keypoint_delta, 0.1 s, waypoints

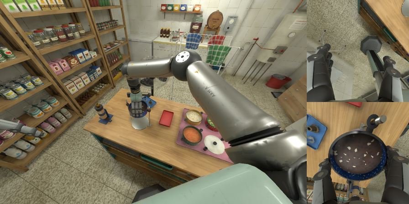R -109 552 499, 1 100 0, 3 0 -100, 126, tips 0 -77 144, 23 72 147, 0 77 145, -23 73 146. L -448 307 139, 0 100 0, 96 0 28, 126, tips 0 76 145, 23 -74 147, 0 -74 147, -23 -74 147. Base. Head -16 45. Camera 754, 0 71 70, 100 0 0

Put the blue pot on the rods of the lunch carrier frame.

R500521500500499495500500504t500535508i500484505m500478507r500484505 L500500500499500500499500500 B500500501 E504500
